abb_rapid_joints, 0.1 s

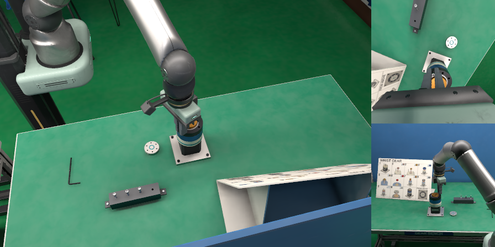R joints 34 41 -29 88 22 57 86, 385 -464 145, 0 0 -100, -42 91 0, 7. Torso joints 521. Camera 291 -962 827, 13 60 -79, 97 -23 -2
MoveAbsJ [34.1,41.0,-28.8,87.9,22.3,56.7,86.0], vmax, fine, tool0;
g_MoveTo 7.1;
Set_torso [521.5];

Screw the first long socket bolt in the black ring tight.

MoveAbsJ [31.6,41.7,-32.6,88.4,25.3,57.2,99.9], vmax, fine, tool0;
g_MoveTo 0.1;
